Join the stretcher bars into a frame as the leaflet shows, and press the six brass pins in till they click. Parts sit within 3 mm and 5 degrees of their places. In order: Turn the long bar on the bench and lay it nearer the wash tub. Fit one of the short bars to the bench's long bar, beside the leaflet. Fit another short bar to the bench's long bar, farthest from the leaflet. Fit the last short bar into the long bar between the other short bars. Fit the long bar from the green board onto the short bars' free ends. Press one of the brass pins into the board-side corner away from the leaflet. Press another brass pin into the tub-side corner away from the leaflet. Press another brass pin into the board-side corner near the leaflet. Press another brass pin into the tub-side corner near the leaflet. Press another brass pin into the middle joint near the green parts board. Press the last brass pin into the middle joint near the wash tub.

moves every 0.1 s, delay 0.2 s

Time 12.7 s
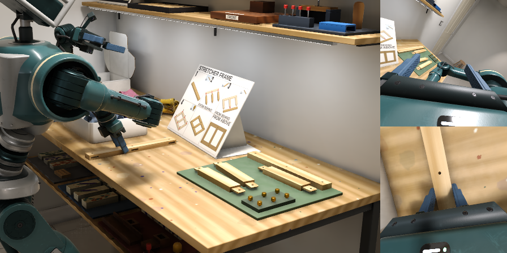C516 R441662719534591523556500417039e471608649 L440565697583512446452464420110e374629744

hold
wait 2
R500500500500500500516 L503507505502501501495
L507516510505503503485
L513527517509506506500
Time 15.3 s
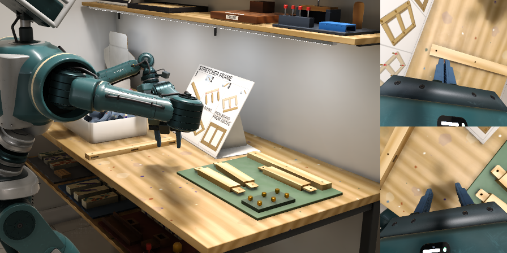C516 R489645677503591541600500493055e499590579 L475643751520593470418499442002e395610748

R534498467499481500500 L503524504
R535498467499480500500 L501515500
R535498467500480500500 L501506500
R533499468500480500500
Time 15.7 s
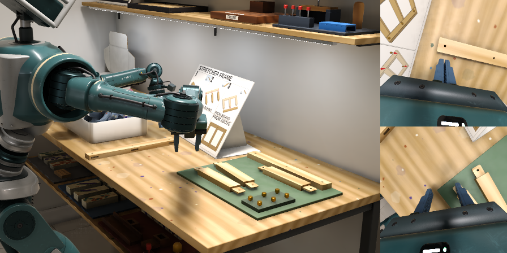C516 R501644666493591540599500516055e497588569 L477652754517595474417499444002e397610746

R531499470500481500500 L500500500
R526502474500483499500
R521507479500487499500
R514515487500493500500
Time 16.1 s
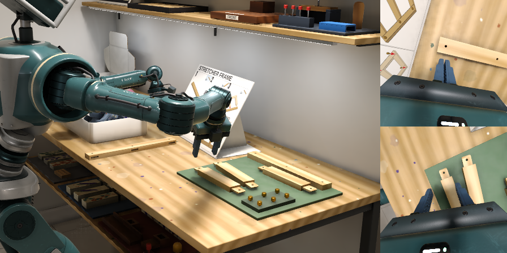C516 R515643653482591536590501543055e495588564 L477654754517595474417500444002e397611746

R507520494
R502516498
hold
R500500500500500499500
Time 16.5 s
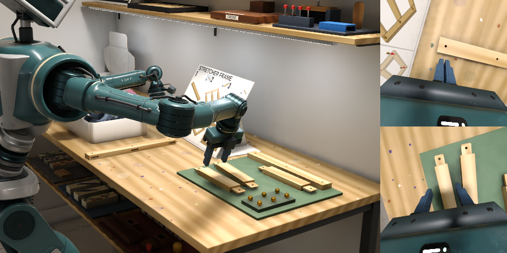C516 R522648647478591534584500554055e495590564 L477654754517595474417500444002e396611746

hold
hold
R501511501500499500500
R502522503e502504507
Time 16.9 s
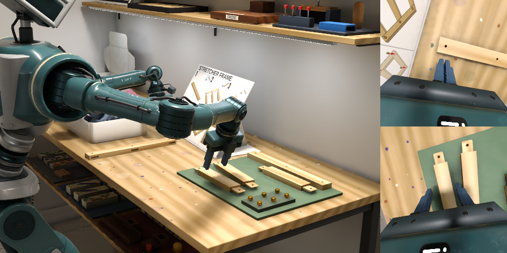C516 R522650647478591534584500554055e495590564 L477654754517595474417500444002e396611746

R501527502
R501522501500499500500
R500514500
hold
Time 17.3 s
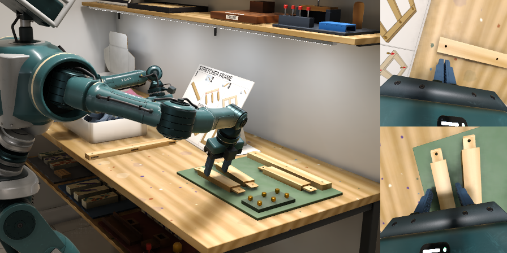C516 R522658647478591534584500555055e495593566 L477654754517595474417500444002e396611746

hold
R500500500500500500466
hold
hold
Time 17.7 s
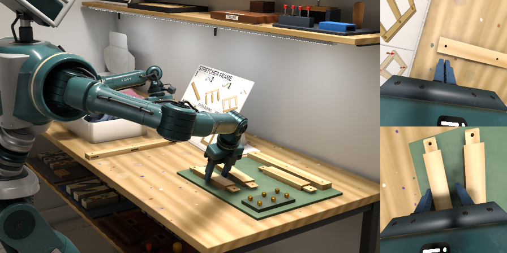C516 R522660648477591534583500555055e495593567 L477654754517595474417500444002e396611746

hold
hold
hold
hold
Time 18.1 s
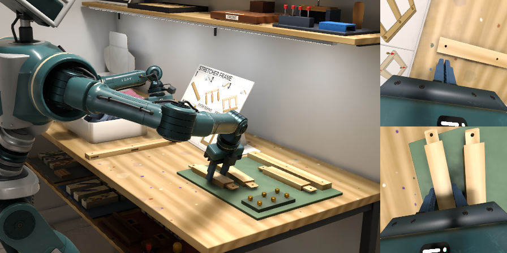C516 R522660648477591534583500555039e495593567 L477654754517595474417500444002e396611746

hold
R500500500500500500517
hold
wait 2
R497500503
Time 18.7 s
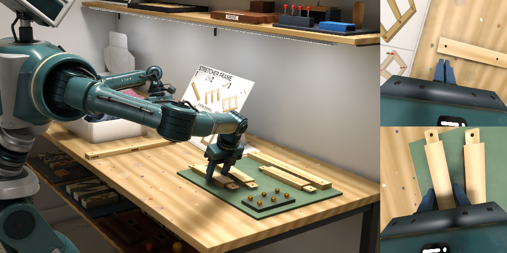C516 R522660648477591534583500555056e495593567 L477654754517595474417500444002e396611746

R493500510
R490500515
R490499516
R492499513
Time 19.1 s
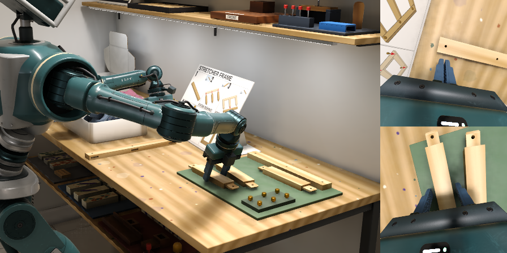C516 R520660650477591534583500555056e496593568 L477654754517595474417500444002e396611746

hold
hold
hold
R500500500500500500466
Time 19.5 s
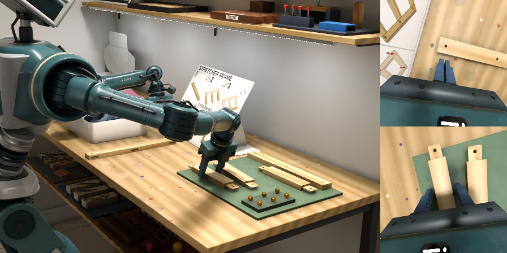C516 R518660654477591534583500555056e496594570 L477654754517595474417500444002e396611746

hold
hold
hold
hold
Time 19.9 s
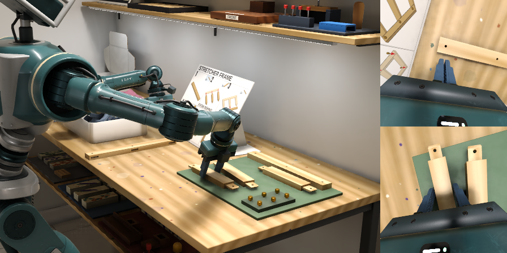C516 R518660654477591534583500555040e496594570 L477654754517595474417500444002e396611746

hold
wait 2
R500487500
R499474502
R496470515
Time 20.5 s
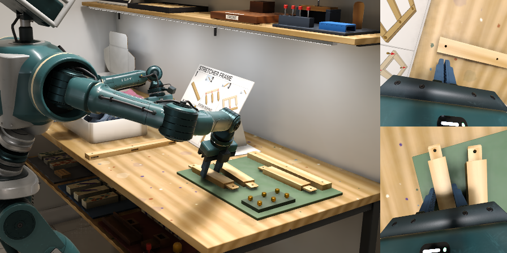C516 R518659654477591534583500555039e496593570 L477654754517595474417500444002e396611746

R492477529
R490487543
R488496548
R486501551
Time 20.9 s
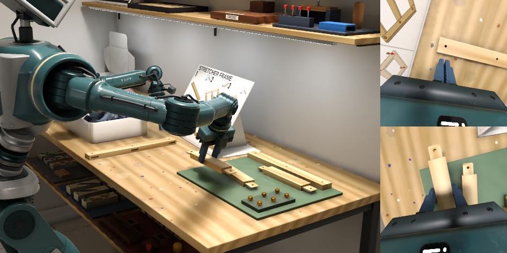C516 R515649665477591534583500555039e499591577 L477654754517595474417500444002e396611746

R487502551
R487502551e502500546
R487502550
R487501550
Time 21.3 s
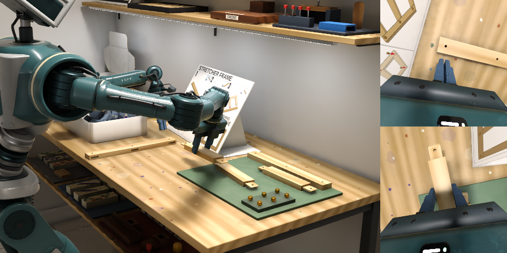C516 R510649683477591533583500555039e500593590 L477654754517595474417500444002e396611746

R487502550
R487502550
R487504548
R489508540
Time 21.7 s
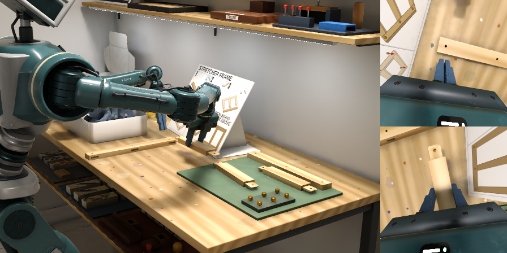C516 R504651706477591533583500556039e497593615 L477654754517595474417500444002e396611746

R492514530
R497520516
R499521505500500500500
R501514500
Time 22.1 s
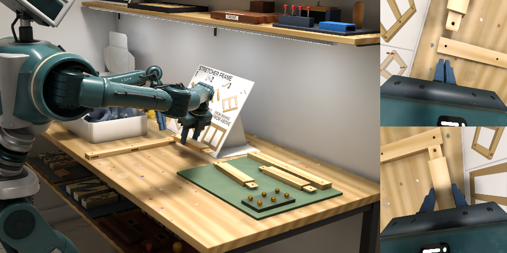C516 R500656720477591534583500556039e491596629 L477654754517595474417500444002e396611746

hold
hold
hold
R499504500 L503512497500501500500
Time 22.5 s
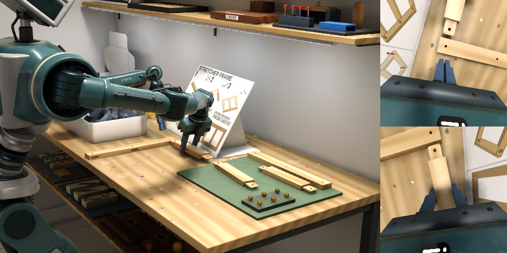C516 R500659720477591534583500556039e490598630 L477654754517595474417500444002e396611746

R498509501 L505523495500502500500
R497510502 L504526495
R498506503 L503519497
R498503502 L501511498501500500500
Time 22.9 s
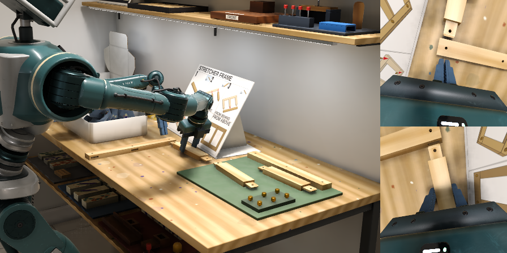C516 R500662720477591534583500556039e489599631 L479661752517595474416500446002e398613744

hold
hold
hold
hold
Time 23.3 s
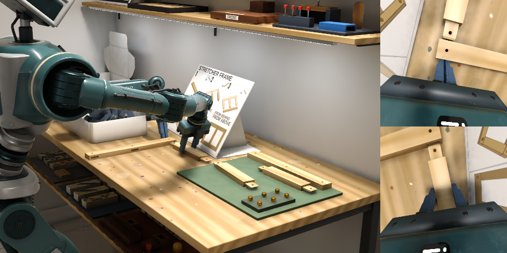C516 R500662721478591534583500556039e489599631 L479664752517595475416500446002e398613743

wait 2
R499503500500501500500
R498503502
R497503504
R496503505
R496503505
R496503505
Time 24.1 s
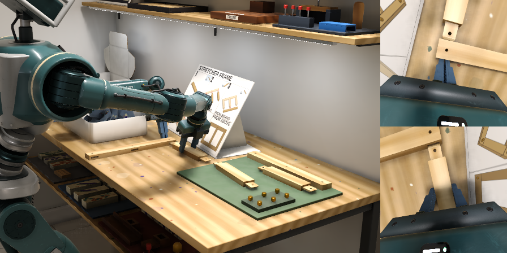C516 R499662722478591534584500555039e489599632 L479664752517595475416500446002e398613743

R496503505
R496503505
R496503505
R496503505
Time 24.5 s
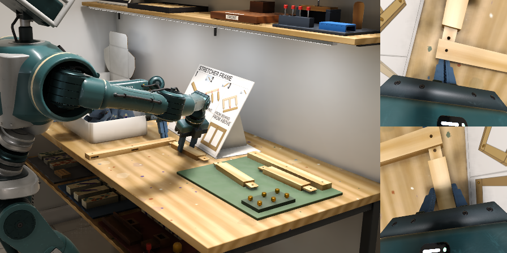C516 R498662723478591534584500555039e488599634 L479664752517595475416500446002e398613743

R496503505
R496503505
R496503504
R496503505
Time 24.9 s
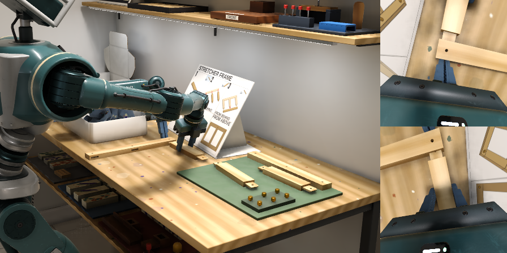C516 R496662725478591534584500555039e486599636 L479664752517595475416500446002e398613743

R496503505 L501501500
R496503505 L501501499
R497503504 L502500497e503503497
R496503505 L503500496
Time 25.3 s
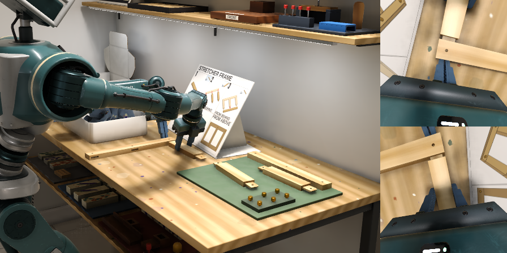C516 R495662727478591534584500555039e485599637 L479664752517595475416500445002e398613743

R496503505 L503500496
hold
hold
hold
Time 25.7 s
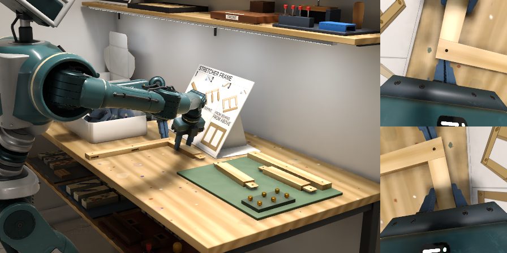C516 R495662728478591534584500555039e485599639 L479664751516596475416500445002e399614742

R497503503500500500517 L502500499
L501500501
L498500504
R501498499 L497498503
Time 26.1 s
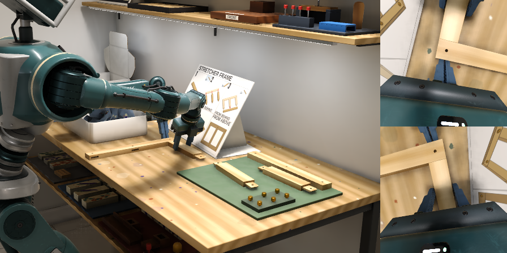C516 R494663729478591534583500555048e484599639 L479664751516595475416500446002e399614742

R501486499 L497489500
R502473498 L494480497
R505464492 L481480489
R510466482500501501500 L467489480
